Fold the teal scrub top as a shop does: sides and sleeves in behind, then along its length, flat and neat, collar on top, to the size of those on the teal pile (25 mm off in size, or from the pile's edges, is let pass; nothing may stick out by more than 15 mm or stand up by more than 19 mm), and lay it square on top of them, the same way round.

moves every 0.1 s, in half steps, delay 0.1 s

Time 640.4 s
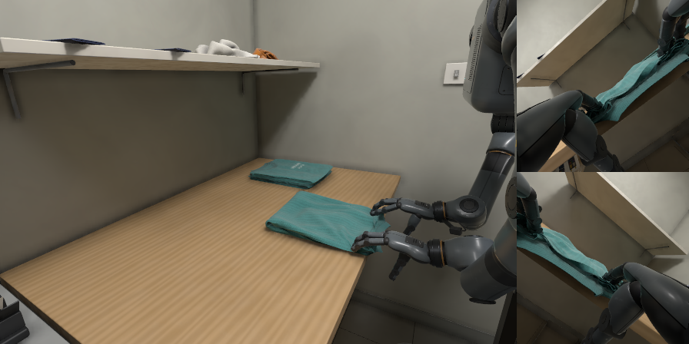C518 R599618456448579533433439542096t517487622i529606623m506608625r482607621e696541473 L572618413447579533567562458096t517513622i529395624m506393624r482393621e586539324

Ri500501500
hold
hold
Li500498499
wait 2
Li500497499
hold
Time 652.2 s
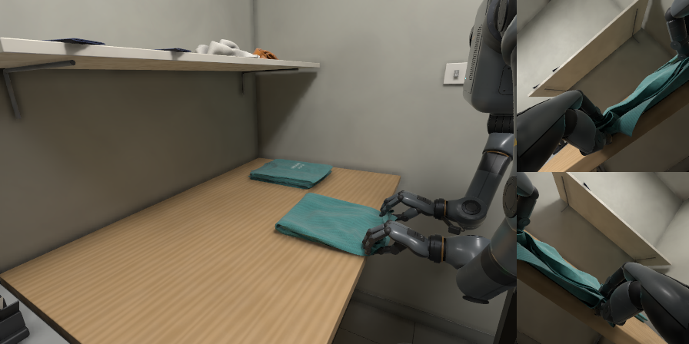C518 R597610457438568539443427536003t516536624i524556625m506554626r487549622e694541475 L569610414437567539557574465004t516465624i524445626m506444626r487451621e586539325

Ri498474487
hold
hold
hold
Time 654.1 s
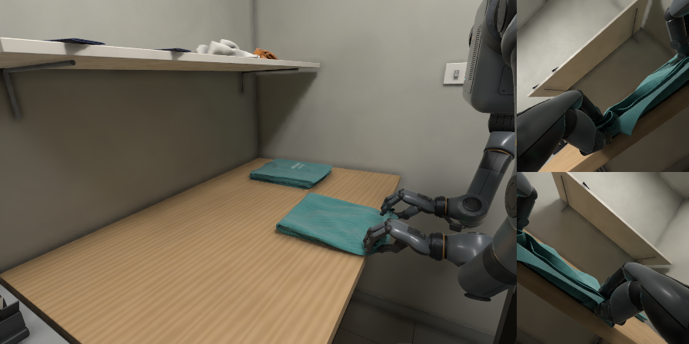C518 R598608457439569538442428537002t515536624i524555625m506554626r488545620e695540475 L570608414438569539558573464004t516465623i524445626m506445626r487451621e585538324

R500464500497500495500 L502466499497500495500i498530485
R498462501497500495500 L499464502497500495500
R495462503497500495500 L495464503497500495500
R493464506497500495500 L493464504497500495500e483482484
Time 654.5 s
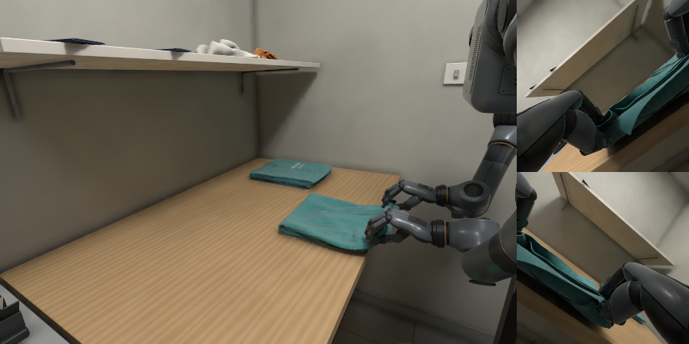C518 R598601457442573537439431539002t515536624i524554625m506554626r488545620e700537477 L570601414441572537561569462004t516465623i524446626m506445626r487451621e584535319

R491466506497500495500m500482491 L491466504497500495500
R489468507497500497500 L491468504497500495500
R489474507497500497500 L491474506497500497500m500516492
R491480506t508543477 L491480504497500497500
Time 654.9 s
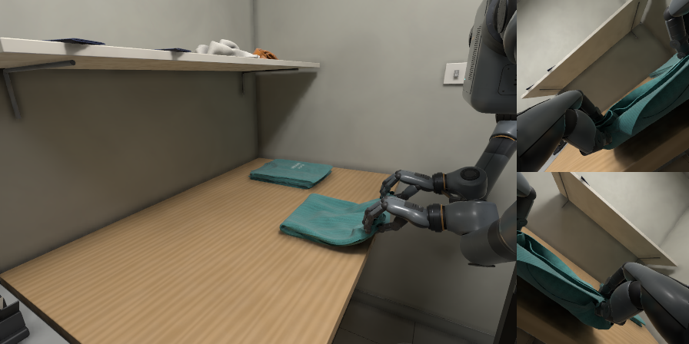C518 R596594458445576535436435541002t515536624i524554625m506554627r488545620e703534479 L568594415445576534564565460004t516465623i524446626m506445626r487451621e582531316

R495490505499500498500 L495488503
R499496502
hold
hold
hold
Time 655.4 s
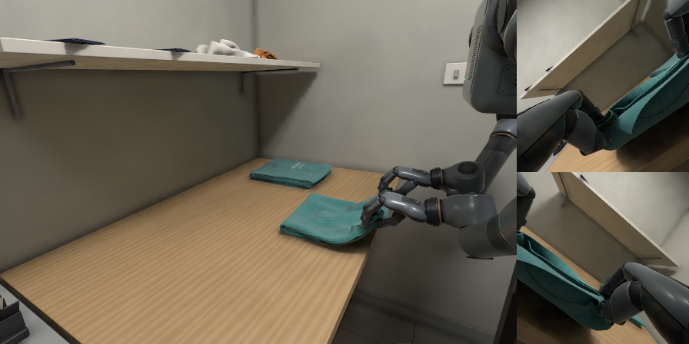C518 R595591459446577534435436541002t515536624i524554625m506554627r488545620e703534479 L568592415445577534565564459003t516465623i524446626m506446626r487452621e581530315

hold
hold
R500500500
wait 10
R493488504 L493488504
R486476510499500498500 L486476508499500498500
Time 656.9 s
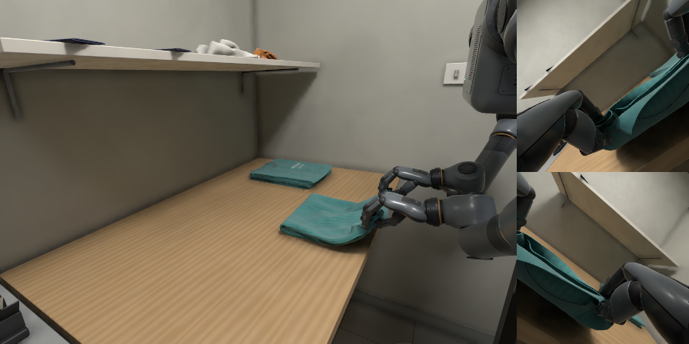C518 R595591459446577534435436541002t515536624i524554625m506554627r488545620e703534479 L568592416445577534565564459003t516465623i524446626m506446626r487452621e581530315

R481466513497500497500 L479466514499500496500
R477462516497500497500 L475462517497500497500
R472456518499500496500 L472456518497500497500
R468452521499500496500 L468454519497500497500
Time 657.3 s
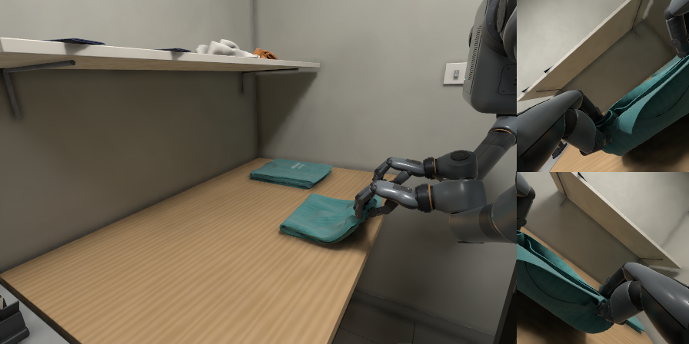C518 R590584462447578533434438542002t515536624i524554625m506554627r488545620e704533480 L563584418447578533567562458003t516466623i524446626m506446626r487452621e579528314

R465450524497500497500 L464452522497500497500e475488500
R461452525497500497500 L461450525499500496500
R458452528497500497500 L458452528499500496500
R456452528 L454454529
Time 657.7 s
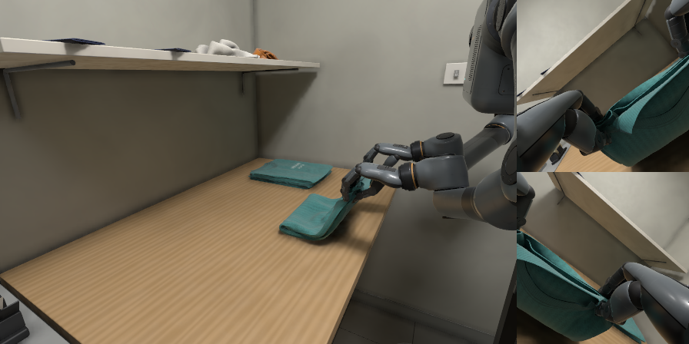C518 R582574467450581531432441543002t515536624i524554625m506554627r488545620e703534480 L555574423450581531569559458003t516466623i524446626m506446626r487452621e574526314

R454454531499500498500 L452454529498500499500
R452456531499500498500 L452454529
R452458531499500498500 L452458531499500498500e468496519
R452460531499500498500 L450462532499500498500
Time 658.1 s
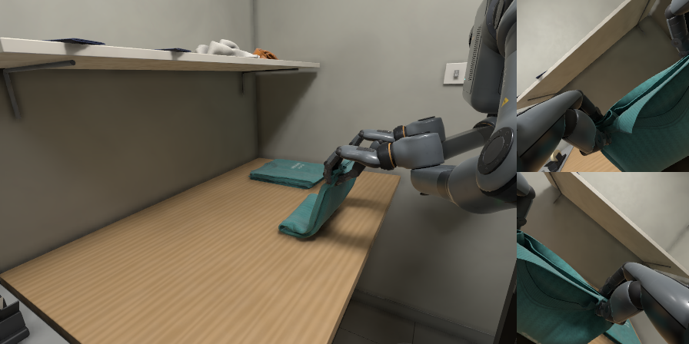C518 R572564473451582530431443544002t515536624i524554625m506554627r488545620e697538480 L545564430451582530569558457003t516466624i524446626m506446626r487452621e569525316

R452464529499500498500 L452464529
R454468529 L454468529499500498500
R459472525 L457472526
R463476524500500500500 L463476524t507459478
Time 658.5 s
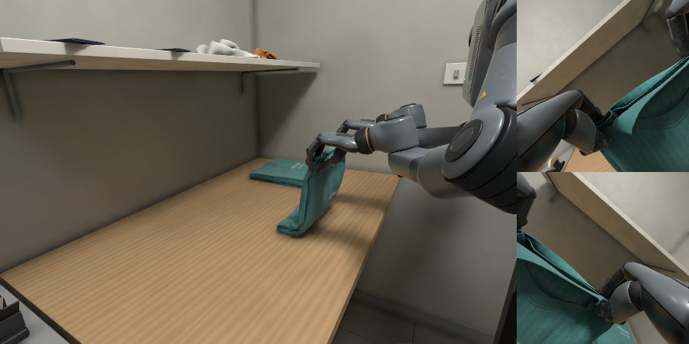C518 R562557480452583530430444544002t515536624i524554625m506554627r488545620e688542481 L534557436453583530570556456003t516466624i524446626m506446626r487452621e563525321

R468482521e465508515 L468480521e478496518
R475486517e471504516 L473486515
R486492510 L484492508
hold
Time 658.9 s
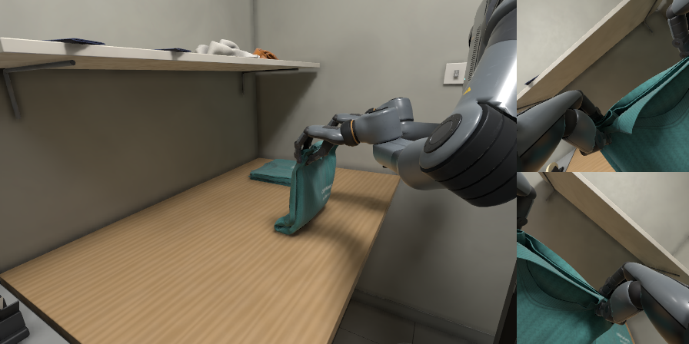C518 R555553484453583530430444544002t515536624i524554625m506554627r488545620e681544484 L528553440452583530570556456003t516466624i524446626m506446626r487452621e559524325

hold
hold
hold
hold
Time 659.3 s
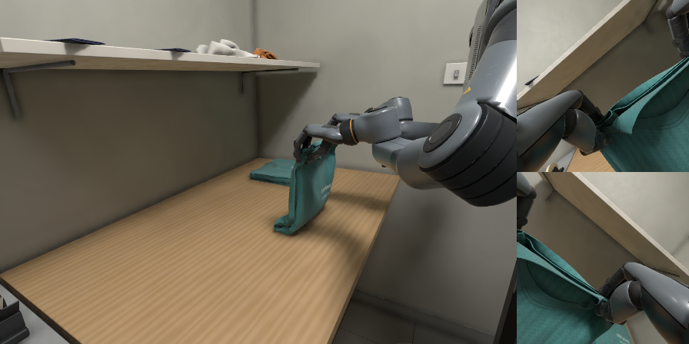C518 R555553484452583530430444544002t515536624i524554625m506554627r488545620e680544484 L528553440452583530570556456003t516466624i524446626m506446626r487452621e558524325

hold
hold
hold
hold
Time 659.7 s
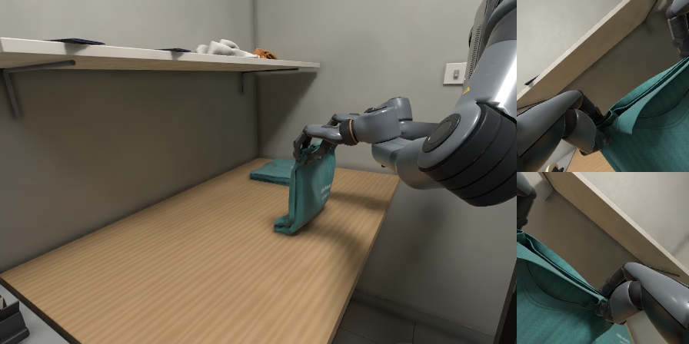C518 R555553484452583530430444544002t515536624i524554625m506554627r488545620e680544484 L528553440452583530570556456003t516466624i524446626m506446626r487452621e558524325

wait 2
R500496500 L500496500
R500484500e500486500 L500484500e500484500
R500468500e500468500 L500470500e500468500
R502456499e500458500 L502456499e500458500
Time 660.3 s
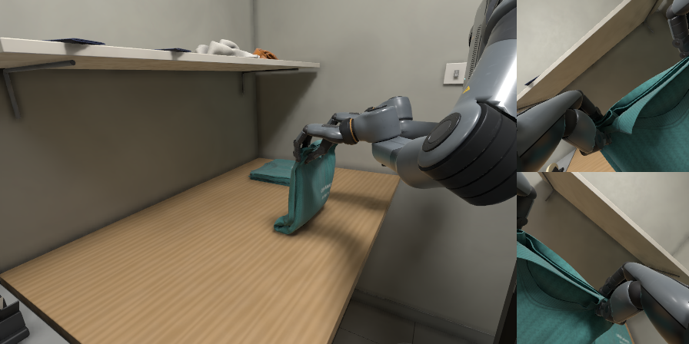C518 R555552484452583530430444544002t515536624i524554625m506554627r488545620e680543484 L528552440452583530570556456003t516466624i524446626m506446626r487452621e558523325

R502448499e498458501 L502448499e498456499
R500448500e498458501 L500448500e498456499
R500454500e498458501 L500454500e500456500
R500460500e500458500 L500460500e500458500
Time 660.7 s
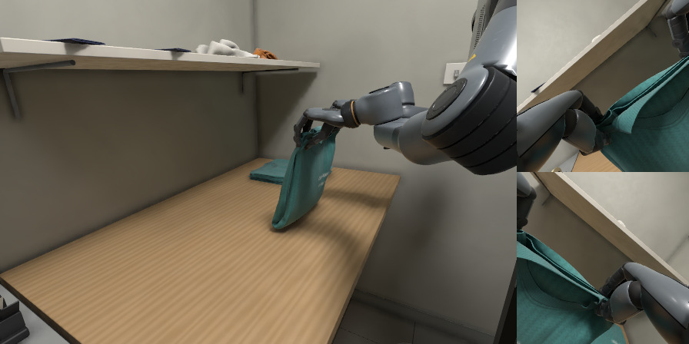C518 R555541484452583530430444544002t515536624i524554625m506554627r488545620e679534484 L528541441452583530570556456003t516466624i524446626m506446626r487452621e558514325

R500460500e500458500 L499460498e500458500
R502460499e500458500 L499458498e500458500
R502458499e502458499 L502460499e500460500
R501460502e502458499 L502462499e500460500
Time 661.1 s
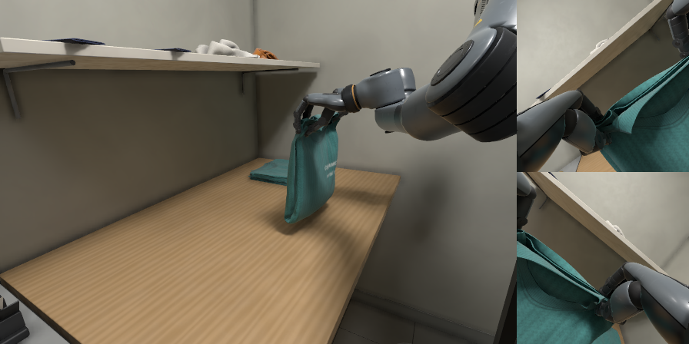C518 R555532484452583530430444544002t515536624i524554625m506554627r488545620e679525484 L528532440452583530570556456003t516466624i524446626m506446626r487452621e558505325

R501468502e502458499 L500468500e502460499
R500482500e502468499 L500480500e502472499
hold
hold
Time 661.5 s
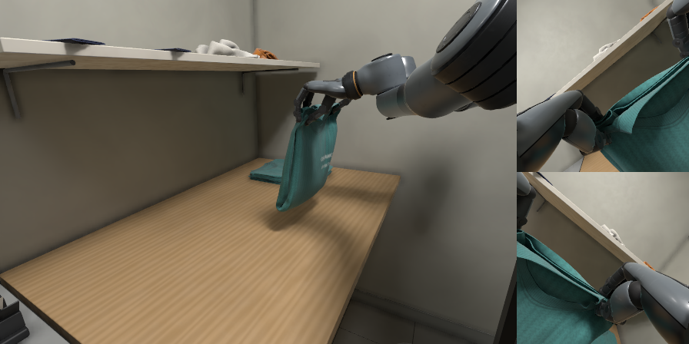C518 R555525484452583530430444544002t515536624i524554625m506554627r488545620e680517484 L528525440452583530570556456003t516466624i524446626m506446626r487452621e558497325

hold
hold
hold
hold
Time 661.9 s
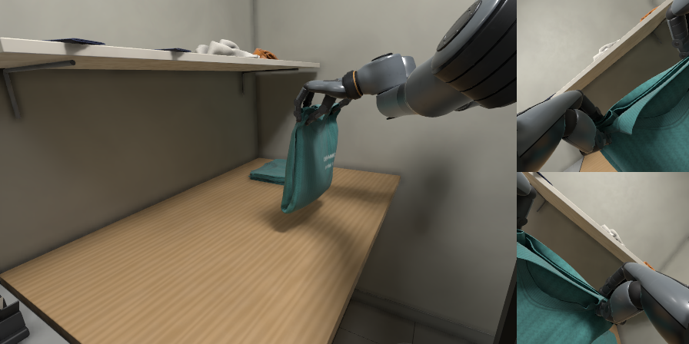C518 R555526484452583530430444544002t515536624i524554625m506554627r488545620e680517484 L528525440452583530570556456003t516466624i524446626m506446626r487452621e558497325

hold
hold
hold
hold
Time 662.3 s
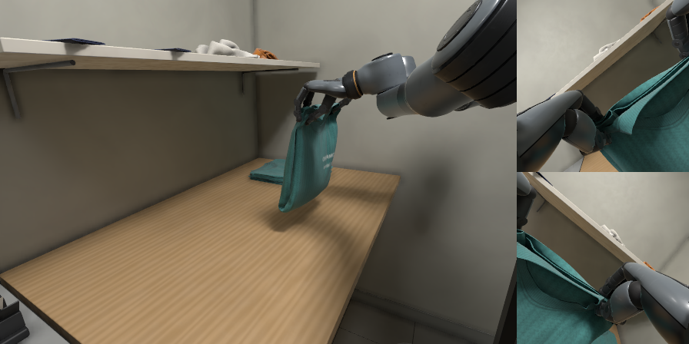C518 R555525484452583530430444544002t515536624i524554625m506554627r488545620e680517484 L528525440452583530570556456003t516466624i524446626m506446626r487452621e558497325

hold
hold
hold
hold
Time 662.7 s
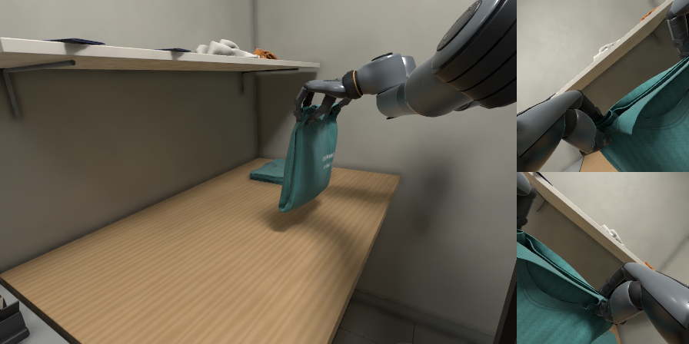C518 R555525484452583530430444544002t515536624i524554625m506554627r488545620e680517484 L528525440452583530570556456003t516466624i524446626m506446626r487452621e558497325

hold
hold
hold
hold
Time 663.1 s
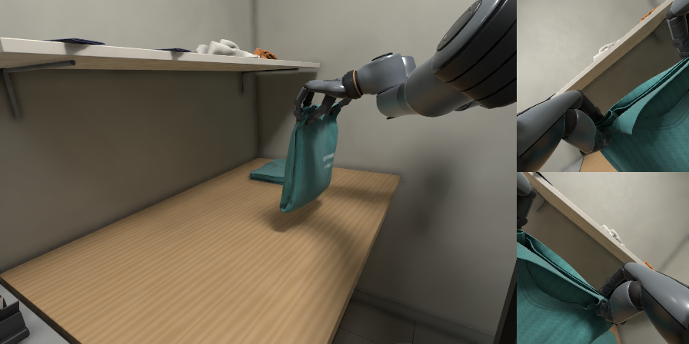C518 R555525484452583530430444544002t515536624i524554625m506554627r488545620e680517484 L528525440452583530570556456003t516466624i524446626m506446626r487452621e558497325

hold
hold
hold
B507500493
B520500479
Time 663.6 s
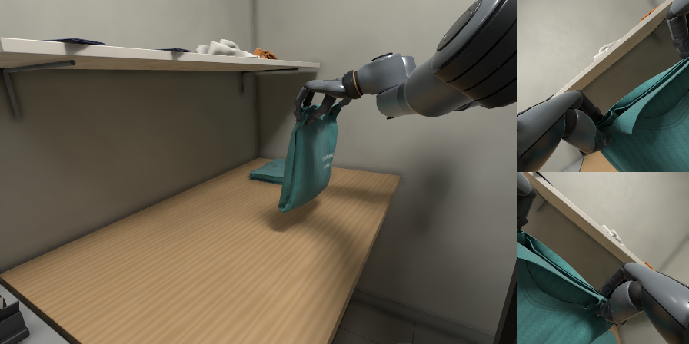C518 R555525484452583530430444544002t515536624i524554625m506554627r488545620e680517484 L528525440452583530570556456003t516466624i524446626m506446626r487452621e558497325

R497502505 B534499462
R490506511498500499500 L488506511 B546498449
B554497440
B558497438
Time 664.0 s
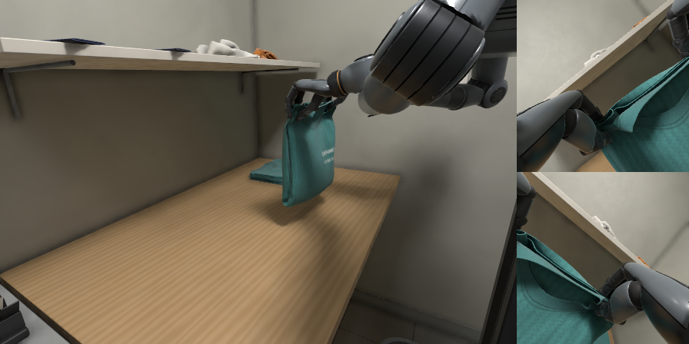C518 R553525498455582535435443550002t515536624i524554625m506554627r488545620e677517488 L522525458455582535565557450003t516466624i524446626m506446626r487452621e540497341

R503500505 L501500504498502501500 B558497439
R508496498 L508496498 B553497444
B544498452
Ri498475488 B532499467
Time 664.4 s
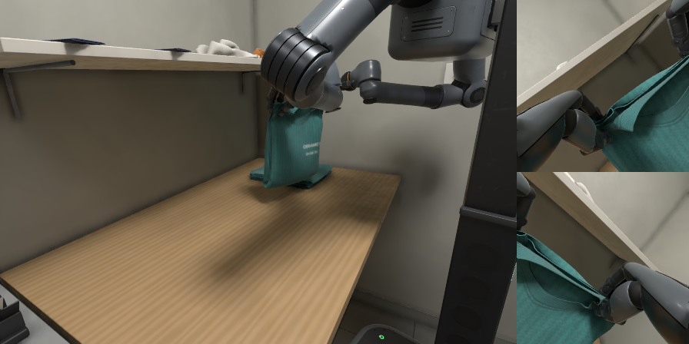C518 R552526530463583542445444562002t514536624i524554625m506554627r488545620e672517495 L513526496463583542555556438003t517466624i524446626m506446626r487452621e511497376

L504496493 B518499483
R504494491 L503496489
hold
Ri498476487
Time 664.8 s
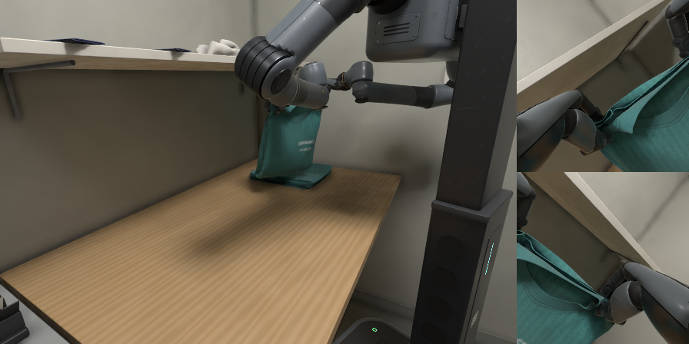C518 R553526541466583544449444566002t514536624i524553625m506554627r488545620e671517498 L512526510466583544550556434003t517466624i524446626m506446626r487452621e502497390

L501498498500498500500
hold
L496502507
hold
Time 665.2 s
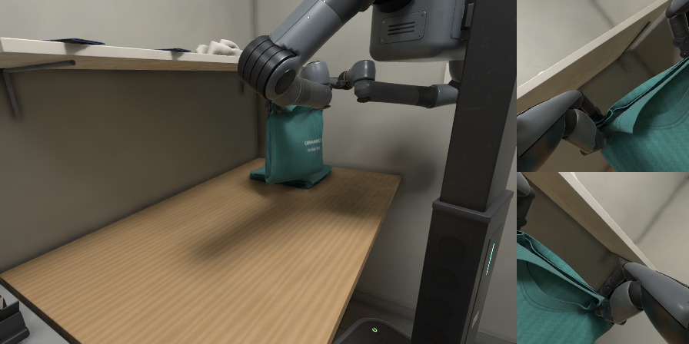C518 R553525539465583544449444565001t514536624i524553625m506554627r488545620e671517498 L513525508465583544551556435003t517466624i524446626m506446626r487452621e502497389

R501498496
hold
hold
hold
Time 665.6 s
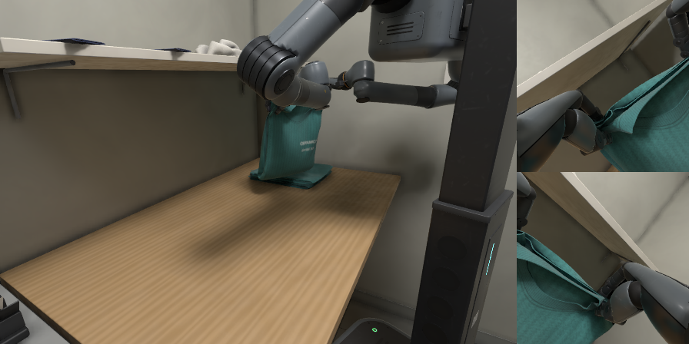C518 R553525539465583544449444565001t514536624i524553625m506554627r488545620e670517498 L512525508465583544551556435003t517466624i524446626m506446626r487452621e502497390

hold
hold
hold
hold
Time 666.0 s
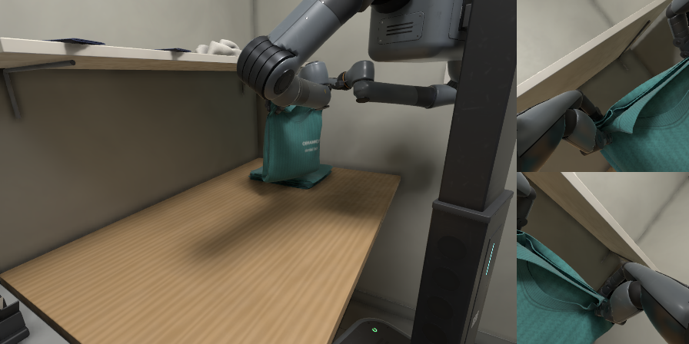C518 R553525540465583544449444566001t514536624i524553625m506554627r488545620e670517498 L512525508465583544551556435003t517466624i524446626m506446626r487452621e502497390

hold
hold
hold
hold
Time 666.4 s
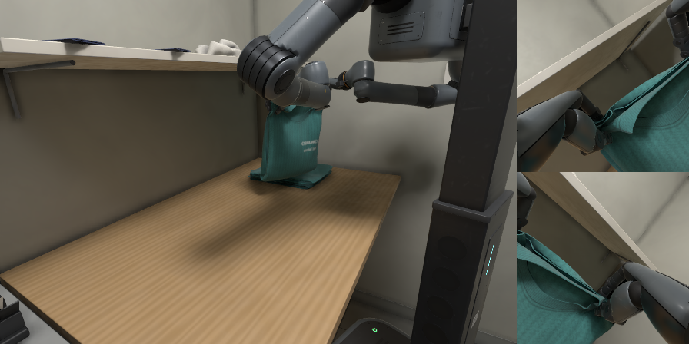C518 R553525540465583544449444565001t514536624i524553625m506554627r488545620e670517498 L512525508465583544551556435003t517466624i524446626m506446626r487452621e502497390

hold
hold
hold
hold
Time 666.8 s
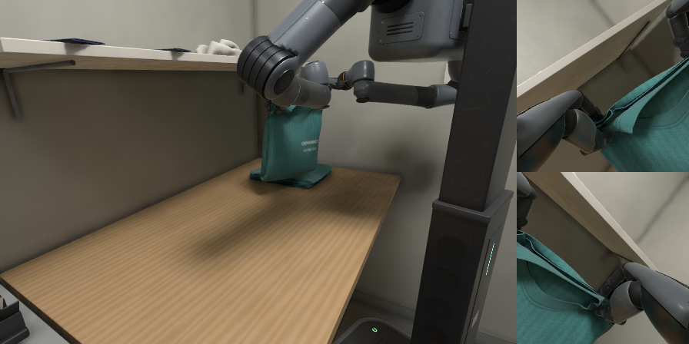C518 R553525540465583544449444565001t514536624i524553625m506554627r488545620e670517498 L512525508465583544551556435003t517466624i524446626m506446626r487452621e502497390

hold
hold
hold
hold
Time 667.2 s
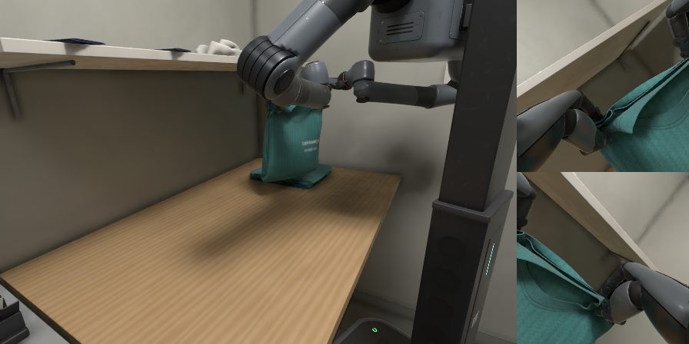C518 R553525540465583544449444565001t514536624i524553625m506554627r488545620e670517498 L512525508465583544551556435003t517466624i524446626m506446626r487452621e502497390

hold
hold
hold
hold
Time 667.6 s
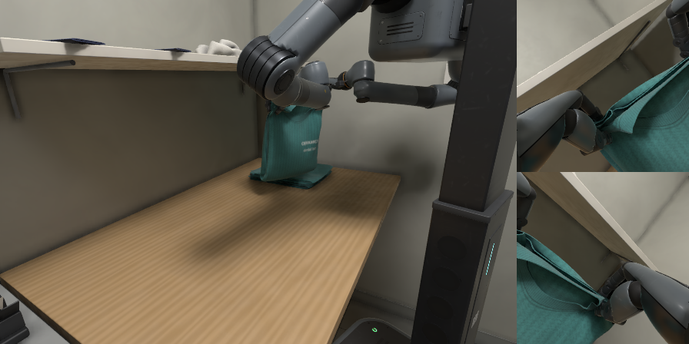C518 R553525540465583544449444565002t514536624i524553625m506554627r488545620e670517498 L512525508465583544551556435003t517466624i524446626m506446626r487452621e502497390

hold
hold
hold
R505500505 L507500502
R511500512500498500500 L514500507500498500500
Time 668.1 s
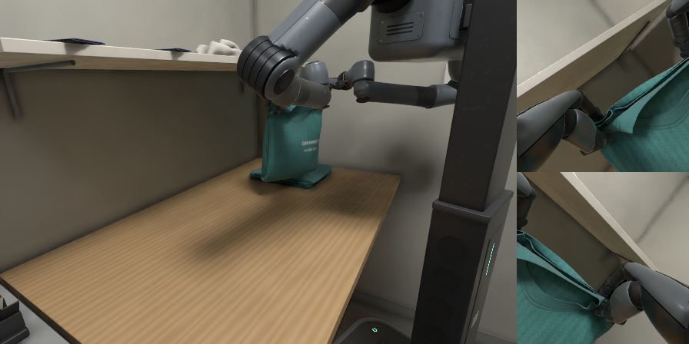C518 R553525540465583544449444565002t514536624i524553625m506554627r488545620e670517498 L512525508465583544551556435003t517466624i524446626m506446626r487452621e502497390

R515502517500496500500 L520500511500496500500
R520502520500494500500 L524500512500496500500
R522502521500494500500m500482490 L528502513500494500500
R521500524500494500500 L531502515500494500500
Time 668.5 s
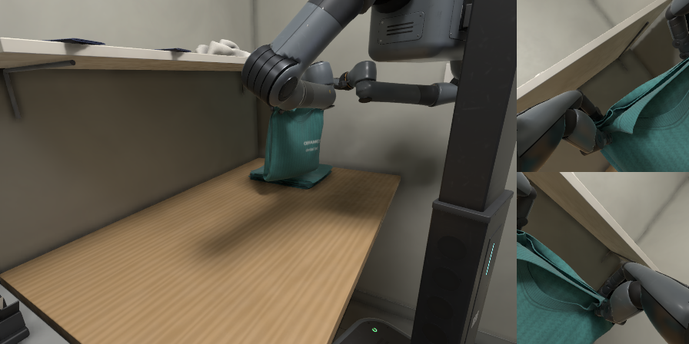C518 R556526543464583543447444564002t514536624i524553625m506554627r488545620e675514499 L516526510464583543553556436003t517466624i524446626m506446626r487452621e504501393

R521500526500492500500 L531500517500494500500
R526502528500492500500 L533502516500492500500
R528502530500492500500 L536502518500492500500e524528543
R528502530500492500500e536466518 L538502519500492500500e524524545
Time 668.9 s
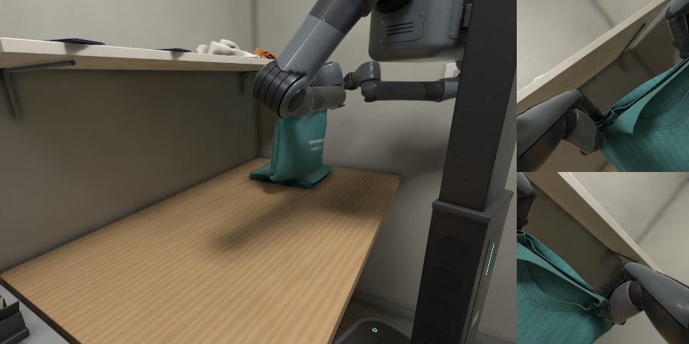C518 R561526548462583541444444561002t514536624i524553625m506554627r488545620e681510501 L523526513462583541556556439003t517466624i524446626m506446626r487452621e510508400

R526502530500492500500 L540502520500492500500
R527502532500490500500 L540502520500492500500
R529504532502490499500 L543502522500490500500
R531504531502492499500 L543500522500490500500
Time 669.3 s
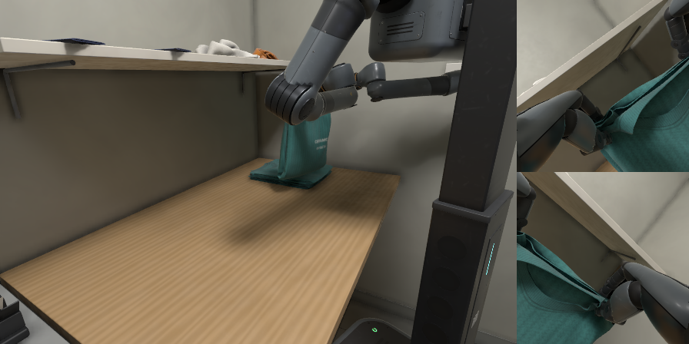C518 R566526555459583538440444557001t514536624i524553625m506554627r488545620e689502505 L531527518460583539560556443003t517466624i524446626m506446626r487452621e516513410

R531502533500492500500 L543500522500492500500
R526500530500490500500 L539502521500492500500e532512543
R515502519 L524502512
hold
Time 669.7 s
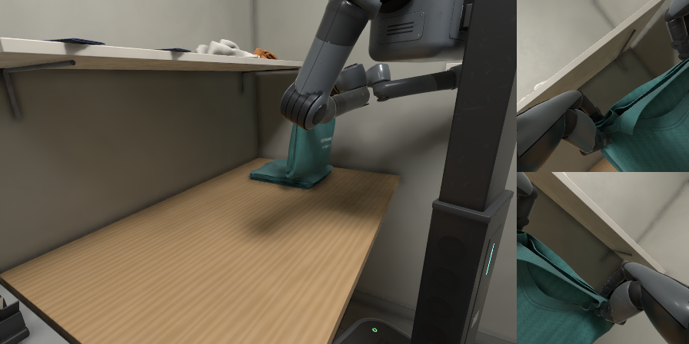C518 R573527562457583536436444553001t514536624i524553625m506554627r488544620e694496506 L540527522457583536564556447003t517466624i524446626m506446626r487452621e525517420

R499498498 L499498498500500500500
hold
R499498498
R503500503 L504500501
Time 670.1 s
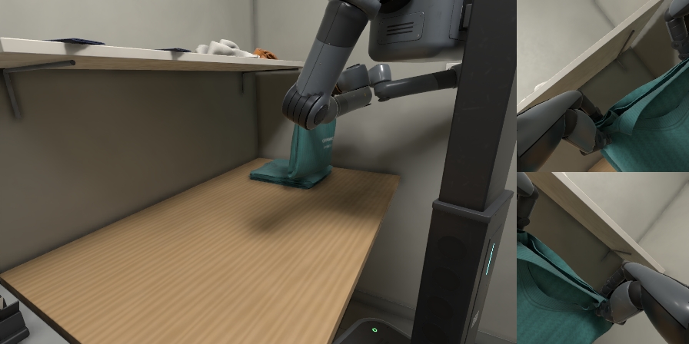C518 R573527563457583536436444552001t514536624i524553625m506554627r488544620e695495506 L541527523457583536564556448003t517466624i524446626m506446626r487452621e526518421

R512502515500496500500 L517502510500496500500
R524502527500492500500 L532502519500492500500
R528504530500490500500 L541502522500492500500
R528504530500492500500 L540502520498492501500
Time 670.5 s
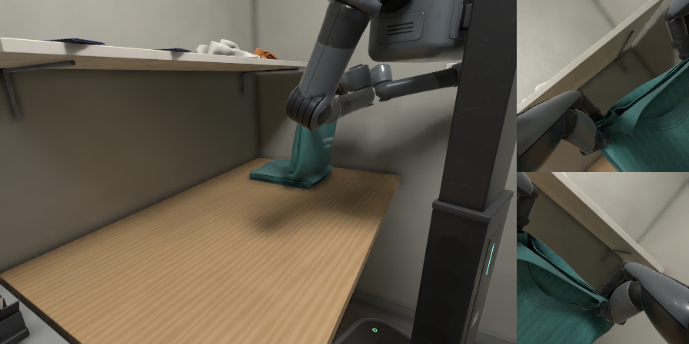C518 R575527565456583534434444550001t514536624i524553625m506554627r488544620e696493506 L544527525456583534566556450003t517466624i524446626m506446626r487452621e529519424

R526502528498492501500 L538502519500492500500
R524502527500492500500 L536502518500492500500
R521500524500492500500 L531502517500492500500
R520500522500494500500 L529500517500494500500e527494532
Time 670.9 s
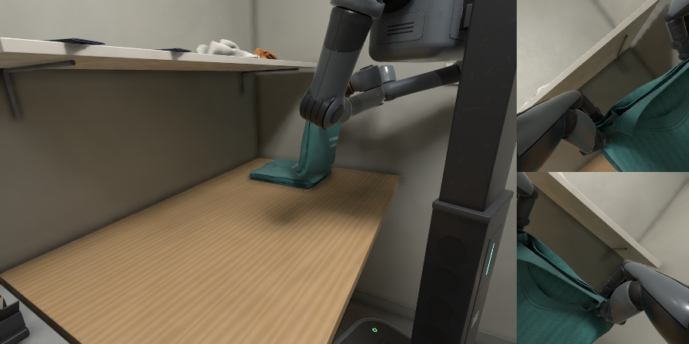C518 R581528572454583531431444546001t515536624i524553625m506554627r488544620e699489507 L553528529453583531569556454003t516466624i524446626m506446626r487452621e538520432

R520502522500494500500 L529500515500494500500
R517502518500494500500 L526502512500494500500
R514500515500496500500 L521502509e518494522
R511500512500496500500 L517500508500496500500e508492523
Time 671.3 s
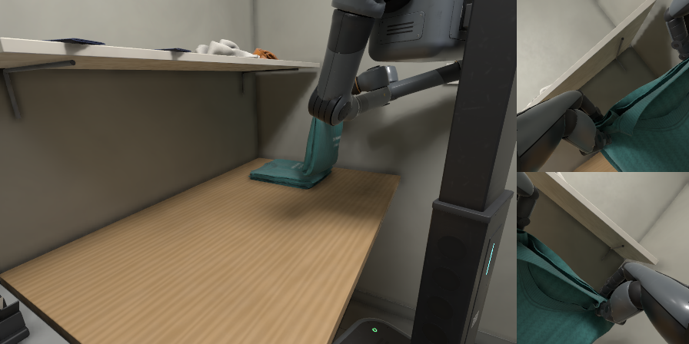C518 R585528576452583529429444543001t515536624i524553625m506554627r488544620e700486508 L559528532452583529571556457003t516466624i524446626m506446626r487452621e545518438

L509498504
R501500502
hold
hold
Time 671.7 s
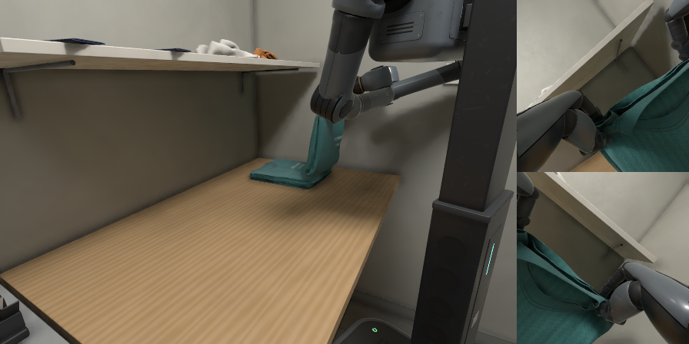C518 R587529578452583528428444542001t515536624i524553625m506554627r488544620e701485508 L561528534451583528571556459003t516466624i524446626m506446626r487452621e546517441

hold
hold
hold
hold
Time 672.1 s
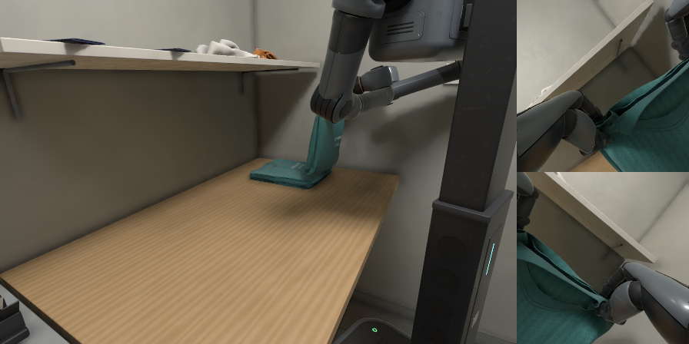C518 R587528578452583528428444542001t515536624i524553625m506554627r488544620e700485508 L561528534451583528571556459003t516466624i524446626m506446626r487452621e546517441

R498498499
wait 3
L500500500
hold
hold
